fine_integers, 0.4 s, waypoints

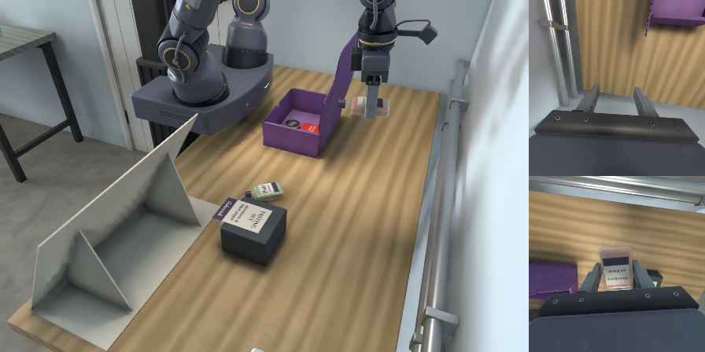R 558 -284 1080, 8 1 -100, 21 -98 0, 53. L 463 328 1087, 19 0 -98, -98 -1 -19, 60. Base. Camera 649 -1019 1459, -32 72 -62, 91 41 0
55843,-28427,107982,-31176,-3281,-1245,5328,46253,32750,108666,-21287,21176,-2013,6010,0,0,0

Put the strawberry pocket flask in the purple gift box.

50068,-21149,114899,-31158,-3234,-1153,4545,46202,32741,108671,-21301,21193,-1984,6011,59,-7,0
